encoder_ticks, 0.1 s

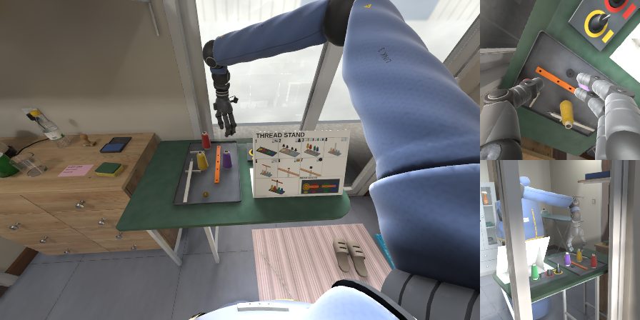R joints 115 17 -122 81 -71 28 -50, 887 -86 173, -1 0 -100, -93 -37 1, 59, tips 0 -42 177, 15 40 178, -15 40 178. Torso joints 615. Base. Camera 139 -20 637, 72 -14 -68, -19 -98 0
3360,2243,663,2974,1245,2362,1484,59,0,-42,177,15,40,178,-15,40,178,615,0,0,2048

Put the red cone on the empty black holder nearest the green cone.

3341,2184,662,2897,1248,2379,1475,60,0,-42,177,15,41,178,-15,40,178,616,0,0,2048
